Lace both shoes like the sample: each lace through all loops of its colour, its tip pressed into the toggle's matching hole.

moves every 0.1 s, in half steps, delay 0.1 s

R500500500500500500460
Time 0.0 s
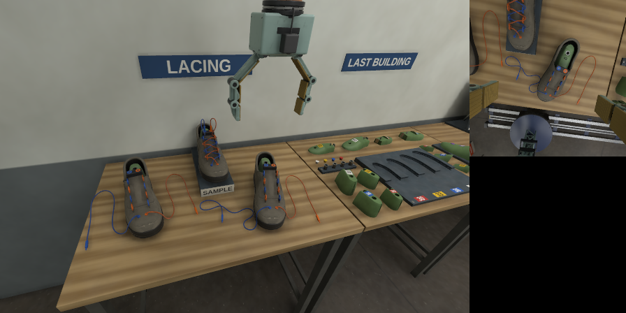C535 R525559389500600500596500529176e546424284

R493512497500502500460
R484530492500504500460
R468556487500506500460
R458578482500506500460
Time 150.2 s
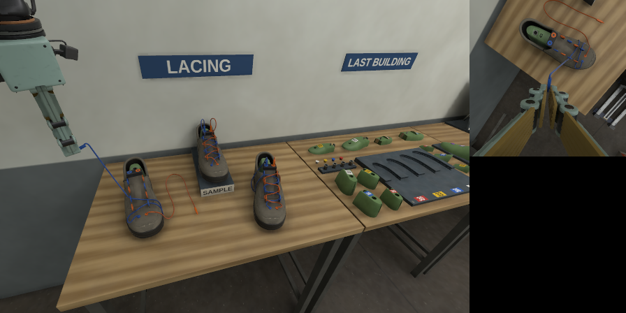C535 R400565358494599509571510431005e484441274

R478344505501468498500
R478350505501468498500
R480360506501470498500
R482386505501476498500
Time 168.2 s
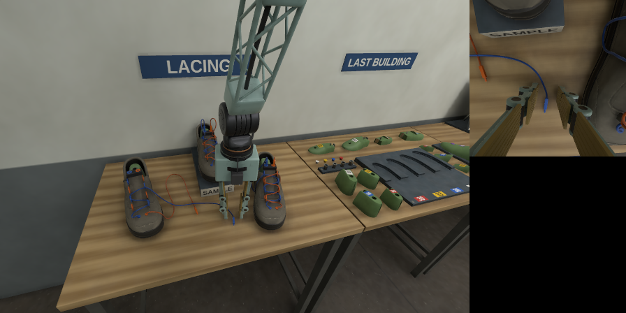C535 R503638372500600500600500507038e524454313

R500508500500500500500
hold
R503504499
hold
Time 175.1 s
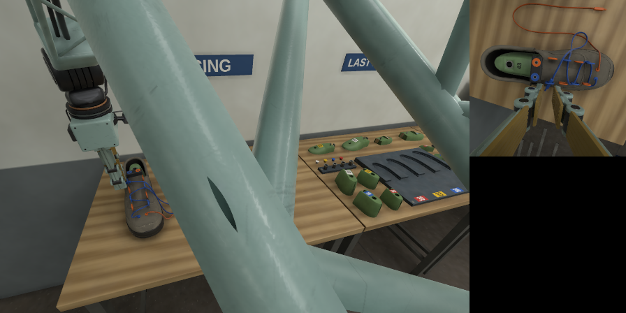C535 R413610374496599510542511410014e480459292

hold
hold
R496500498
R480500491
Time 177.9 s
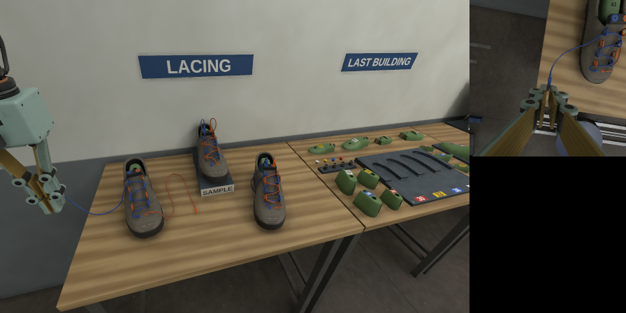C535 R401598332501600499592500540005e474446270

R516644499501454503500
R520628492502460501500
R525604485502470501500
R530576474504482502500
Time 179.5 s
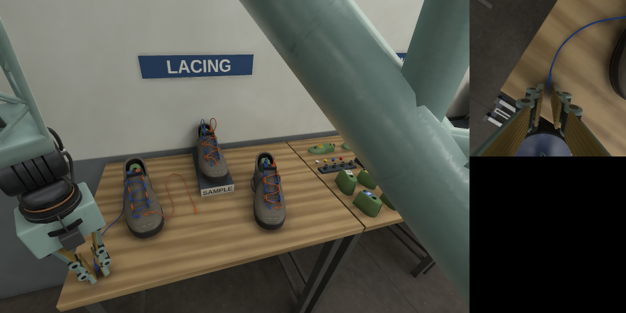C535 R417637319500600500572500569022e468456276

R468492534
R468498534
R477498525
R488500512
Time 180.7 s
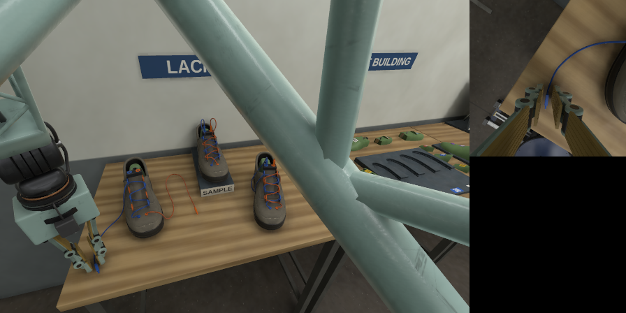C535 R410639326500600500572500569015e465460279

hold
R502502501
R502500501
R503484508501500503500
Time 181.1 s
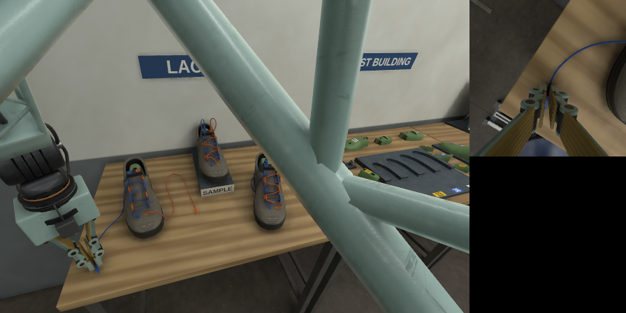C535 R410639326500600500572500569005e465461279

R502466514504502506500
R504444520509504513500
R504434524517506521500
R503428526522508528500
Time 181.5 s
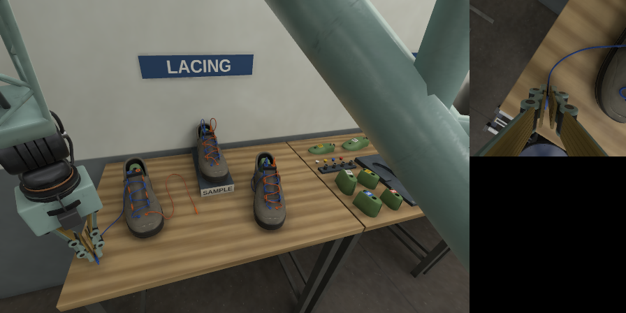C535 R410631329493600505574501568005e469455278

R504428529527510533500
R503428530532510535500
R504426529536510537500
R502430528538510536500
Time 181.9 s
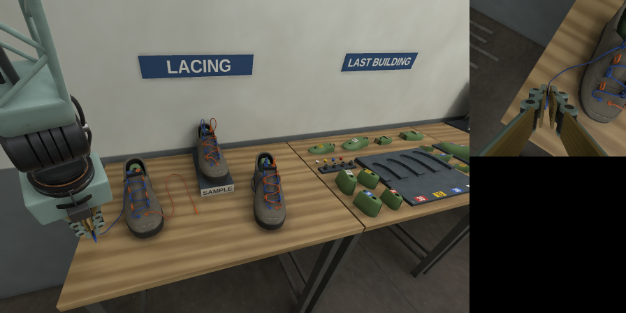C535 R411615336471592526577507563005e482440271

R505436536539510534500
R509442546540512532500
R505448549541512530500
R505458555544512528500
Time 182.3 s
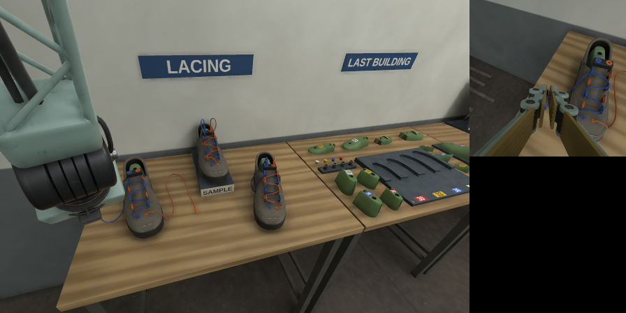C535 R412602343453572551580510560005e488434266

R506470563545514526500
R507478570546514524500
R507484574549516523500
R508490577550516521500
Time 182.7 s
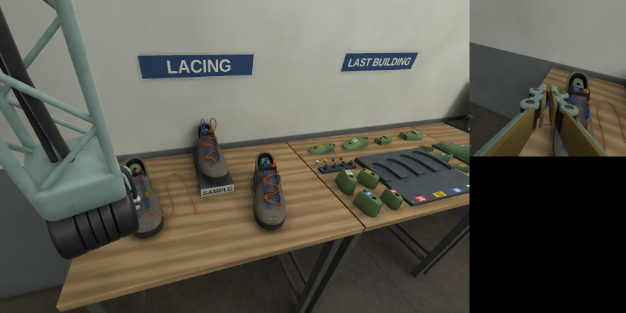C535 R414595356448544573583507555005e482441272

R510494578550516521500
R512500577548516520500
R514512573542514518500
R515522556534512512500
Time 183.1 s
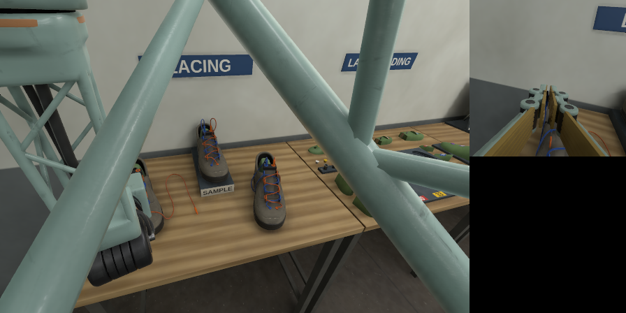C535 R416593373452513587588502548005e470462286

R515528534519508507500
R510524516
R503514508502502501500
R499506502
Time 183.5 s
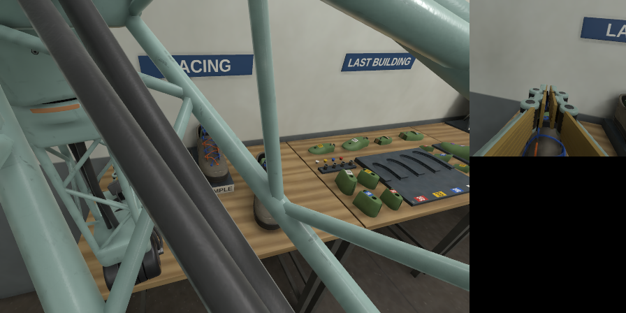C535 R419597379456500590590501544005e464479296

hold
hold
hold
R501510503
R501520503501502498500
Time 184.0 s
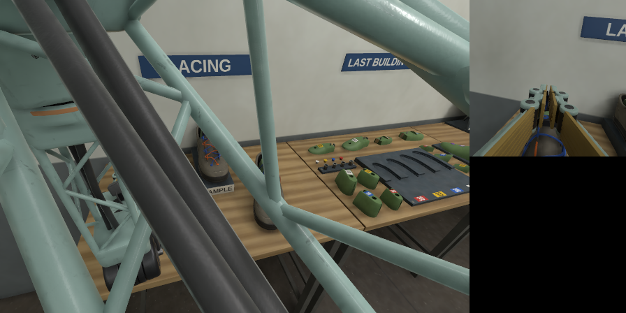C535 R419597379456500590590500544005e463480296

R501520503
R500512500
R502508501
R500512500
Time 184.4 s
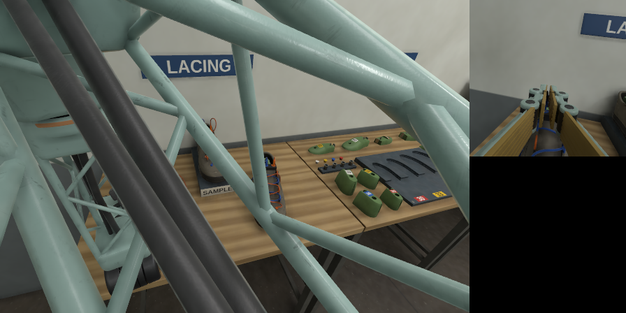C535 R419601380457500590590499543005e462483297

R500514500
R501518498
R500522500
R500524500
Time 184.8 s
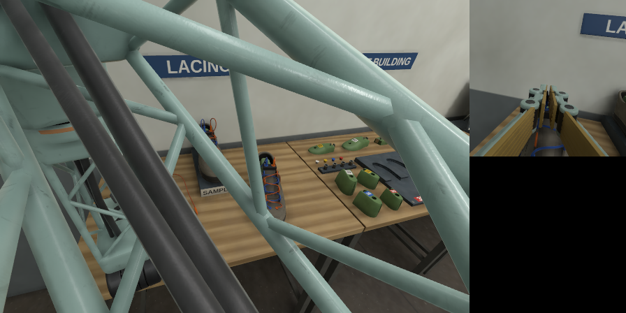C535 R419602379457499590590500543005e461486298

hold
R500514500
hold
hold
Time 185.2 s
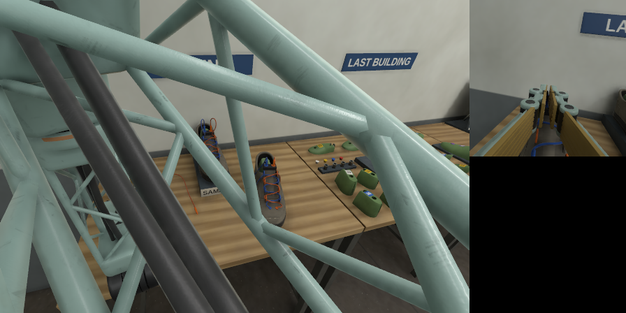C535 R419603379457498590590500543005e460488299

R500506500
R500500500
R500498500
hold
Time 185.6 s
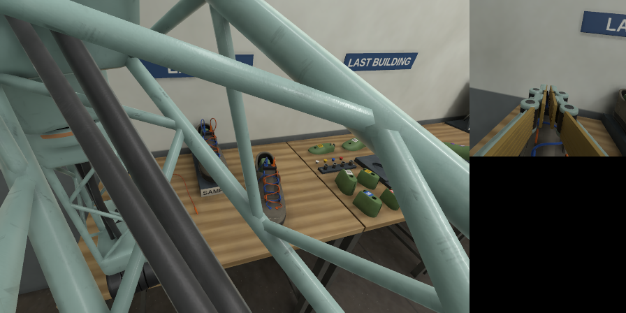C535 R419603379457499590590500543005e460486298

hold
R500500500
R500502500500500500510
R500502500500500500506
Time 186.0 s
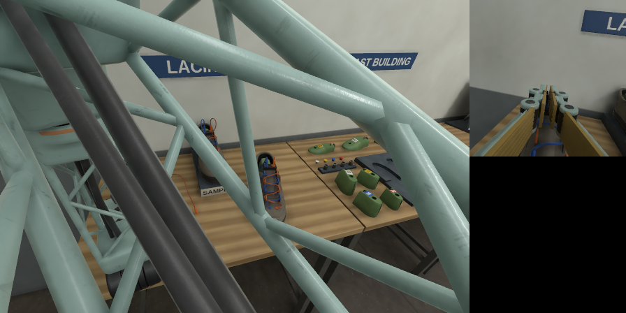C535 R419603379457500590590499543005e461486298

hold
hold
R501500498
R505498489
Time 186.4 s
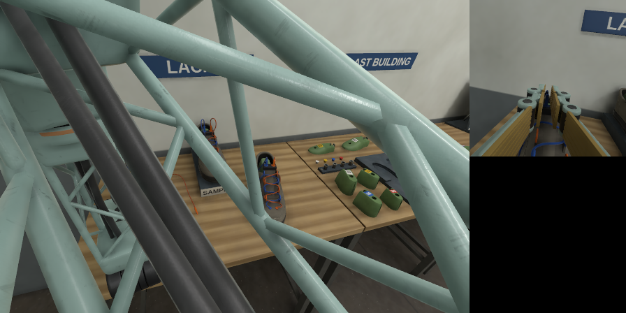C535 R419603379457500590590499543012e461486298

R510496478
R513494473
R514494476497500501522
R518494486487500498500
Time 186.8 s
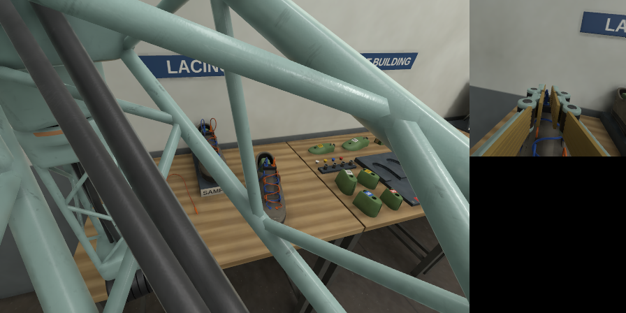C535 R421603376457500590590499543012e460485297

R522494500475500492500
R531492506465500490500
R539492507459500489500
R551494509455500488500
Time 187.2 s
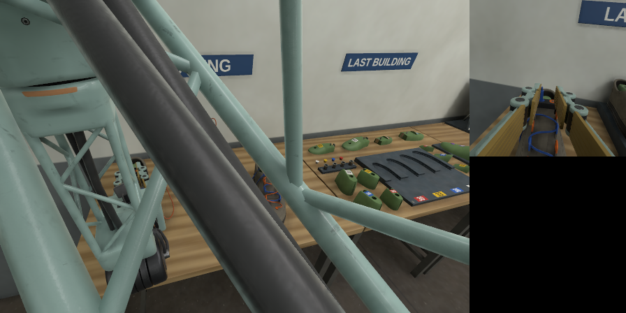C535 R426602375457515589590503543034e468472293

R559496510451500486500
R566504511450500485500
R566510509450502485500
R564518510450502483500
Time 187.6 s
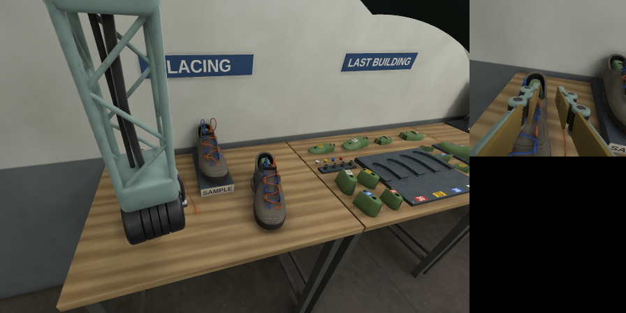C535 R439602377461548578591509540034e493445287

R560526509451500481500
R558532508451500481500
R557540507450500479500
R554544508450500479500
